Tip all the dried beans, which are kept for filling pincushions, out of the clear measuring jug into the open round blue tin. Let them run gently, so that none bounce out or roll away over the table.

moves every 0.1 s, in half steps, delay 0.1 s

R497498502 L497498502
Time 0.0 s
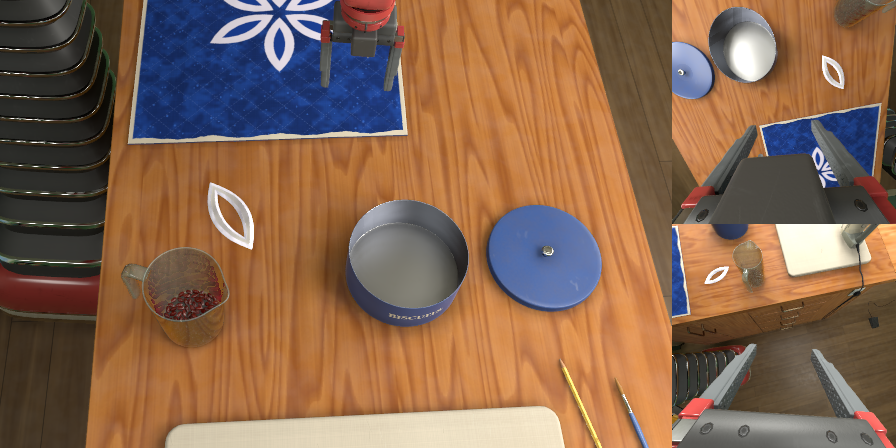C562 R362703346542590489474500403080e308662392 L524723426500600500400500504080e475655432

L497510492496498501500
L493528478490496500500e496518498
Re501502494 L492550456480496497500e488544497
L491568437474496492500e478552497
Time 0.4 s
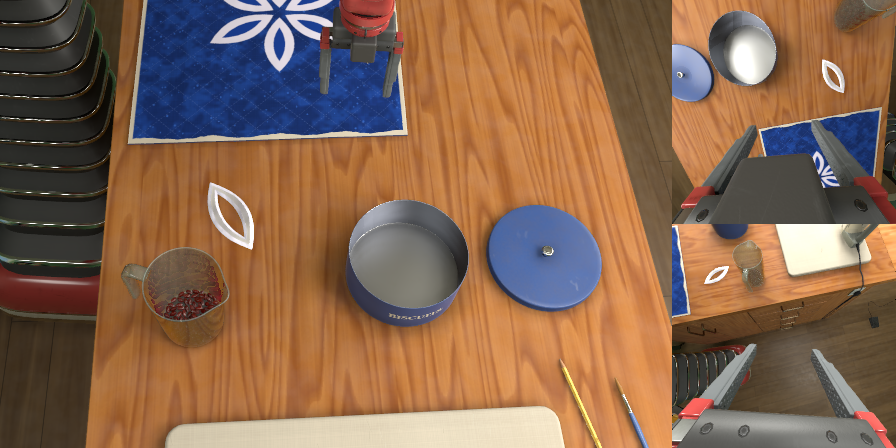C562 R362703346542590489474500403080e308662391 L524726424500600497400500502080e475655432

Re500496500 L490562440476498491500e474542495
Re498496497 L489540456481500492500e475530494
Re500494500 L491518474488502494500e479520496
Re502500499 L494508485491502494500e483518498
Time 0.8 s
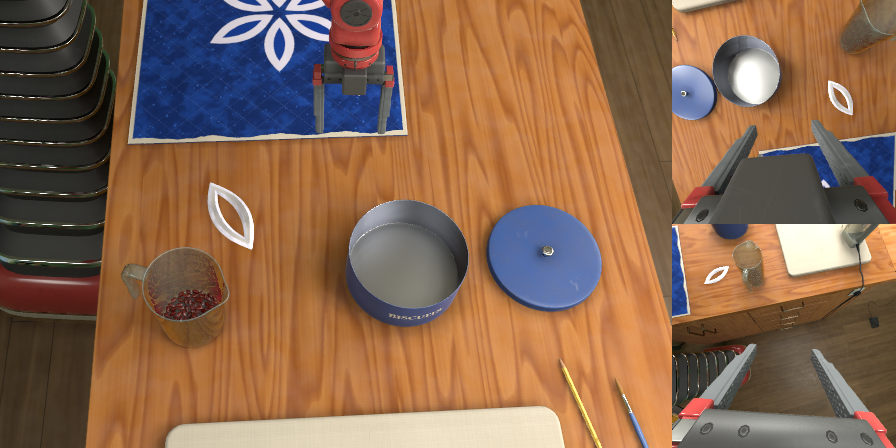C562 R362703346542590489474500403080e308662391 L523736414504599484400504501080e472663431

R498496504e502500499 L495506486494504495500e485516496
Re500500497 L494506485494504495500e485514494
Re502500496 L493506488494504495500e485514496
Re502500499 L496504488494502495500e487516500
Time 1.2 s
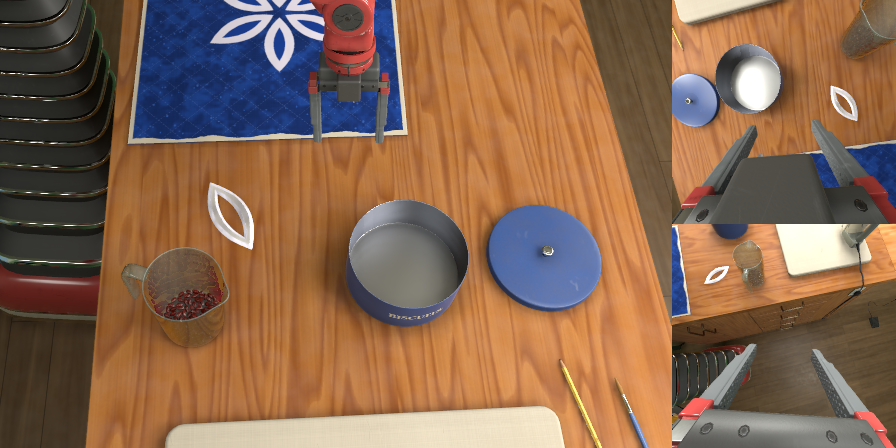C562 R362703346542590489474500403080e308662391 L522738412506598480400507503080e469665431

Re502500496 L517494500491492492500e496538515
L530484500489488488500e504566532
L517490492490496490500e508592551
L475514476493512498460e504600559
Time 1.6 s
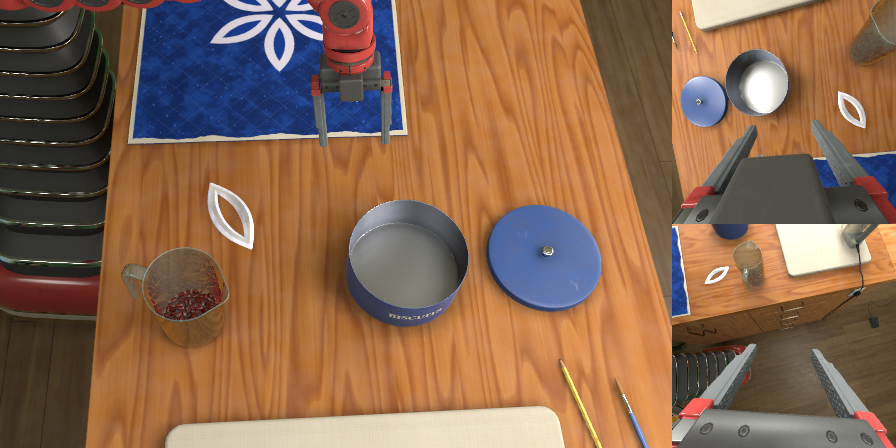C562 R362703346542590489474500403080e309662391 L526737411513596476401513498080e468671433

L437526462491520502460e495596571
L415524453485520504460e493586588
L405514453478518504460e493572598
Re496496498 L385508459477518510500e500564600
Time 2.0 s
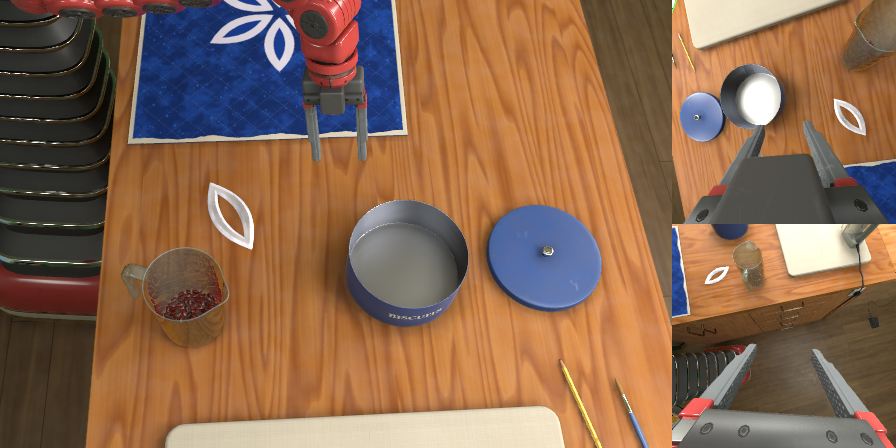C562 R362703346542590489474500403080e309663391 L517740404512594469401514506049e467687445

L367502469479516516500e504558589
L357490479482516519500e502542576
Re499498498 L356478485484514519500e494526559
L357472489490512517500
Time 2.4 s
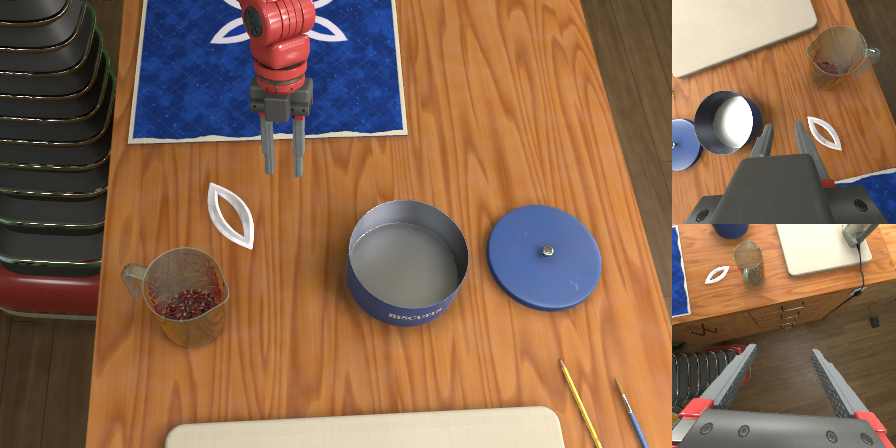C562 R362703347542590489474500403080e308662391 L496740398502591459401509514031e467697461

L360472487494512515500
L365476476493512510500
L369486461490514507500
L373500447486512508500
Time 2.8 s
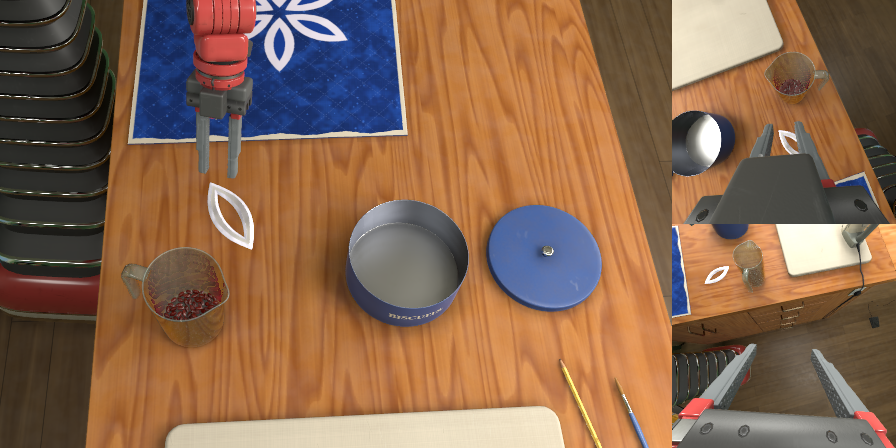C562 R362703346542590489474500403080e308662391 L472737395493589456402503521031e464698467

L379510441483512508500
R497498502 L386514440482510506500
L398512444481510504500e465532483
L414510454482508503500
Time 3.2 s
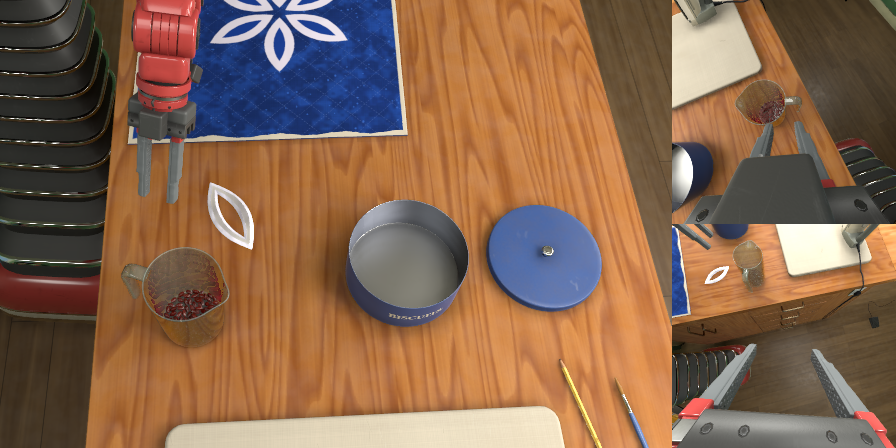C562 R362703346542590489474500403080e308662391 L452739385488585449404503527031e459703464

L435508466486504501500
L463502480490502500500
hold
L496496498
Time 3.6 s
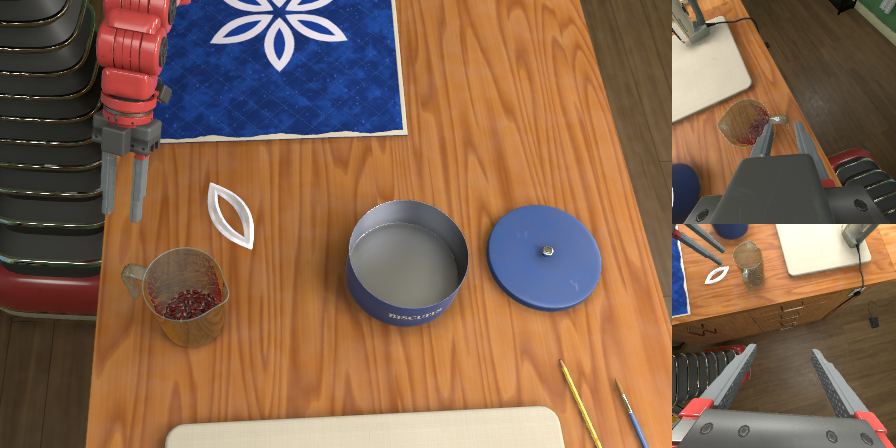C562 R362703346542590489474500403080e309662391 L442741379486581444405504530031e454706463

hold
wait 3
L498496504
L498494504
hold
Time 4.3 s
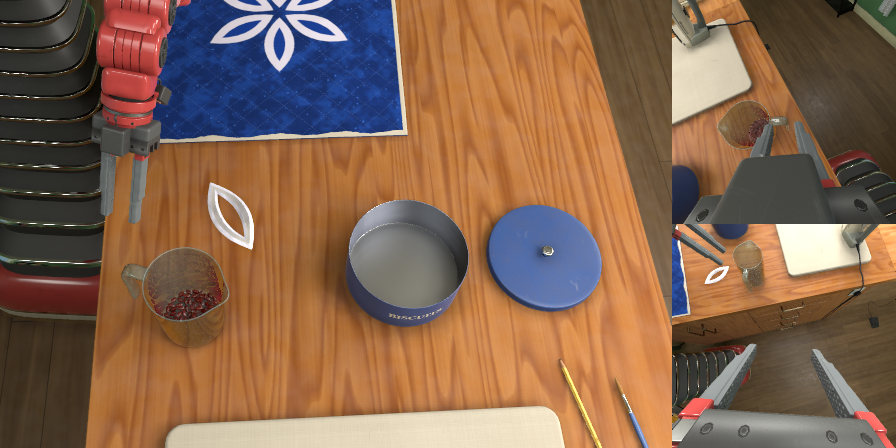C562 R362703346542590489474500403080e308662391 L441741379486581443405504530031e454707463

L498496504
hold
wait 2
R498504504 L500502503
R498516504e499516498 L498516501e500518497
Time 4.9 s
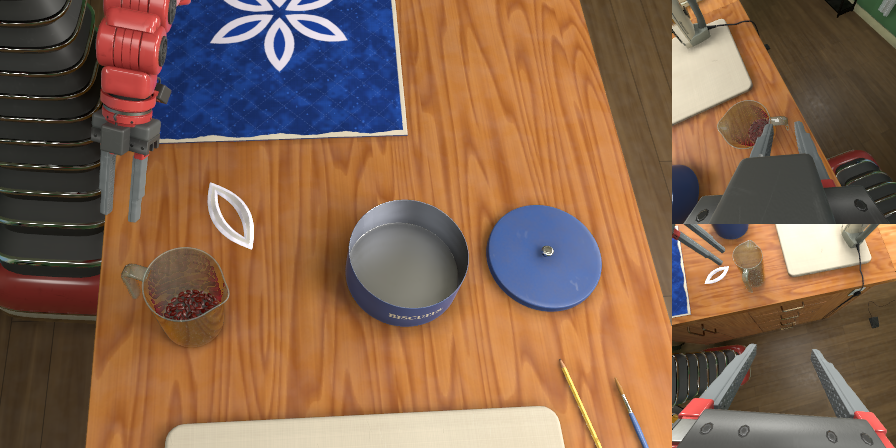C562 R362703346542590489474500403080e308662391 L441741379486581443405504530031e454707463

R497534502e499534498 L498534501e499536496
R497550502e499550498 L497550502e498552497
R498560501e500558500 L498558501e497558500
R498560501e500560500 L497560502e497560500
